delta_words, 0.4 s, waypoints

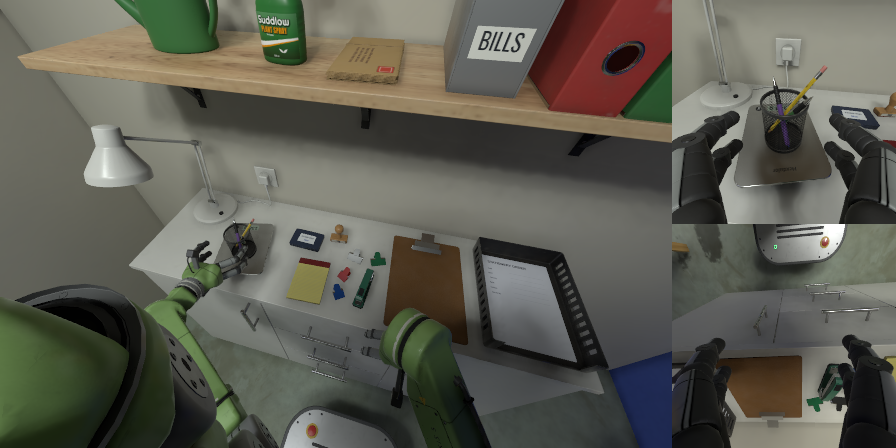R 141 619 167, 11 97 21, -95 4 30, 126, tips 18 -74 147, 18 74 147, -18 74 147, -18 -74 147. L -326 611 439, 14 34 93, 99 0 -15, 100, tips 19 58 146, 18 -58 147, -18 -58 147, -18 58 147. Camera 729, 0 74 67, 100 0 0

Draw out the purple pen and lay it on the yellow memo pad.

R right 0 L right 4 up 38 away 6 tipnear 8 ccw 7 close 27t500487500i500515498m500516497r500483496
